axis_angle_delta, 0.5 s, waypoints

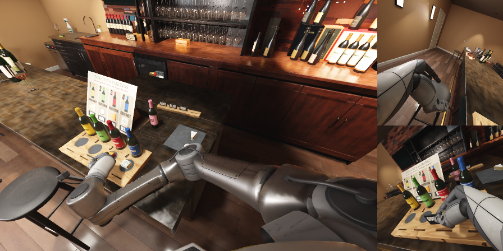R 578 255 105, 65 57 -50, 67 -75 1, 0, tips 17 43 134, 18 59 135, 7 48 68, -11 46 61. L 522 543 189, 81 -8 -58, -10 -100 0, 36, tips 13 -15 134, 16 -87 135, 7 -47 80, -11 -44 71. Base. Head -18 44. Camera 133 -21 634, 68 -23 -69, -31 -95 0

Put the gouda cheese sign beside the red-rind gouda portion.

right position: -0.1 0.1 -2.2; thumb: 0.1 1.1 -0.3; index: 0.2 -1.1 -0.4; middle: 0.0 0.0 0.0; ring: 0.0 -0.1 0.0
left position: 0.0 0.0 0.0; gripper: 3.6; thumb: -0.1 0.0 0.0; index: 0.0 0.1 0.0; middle: 0.0 0.0 0.0; ring: 0.0 0.0 0.0
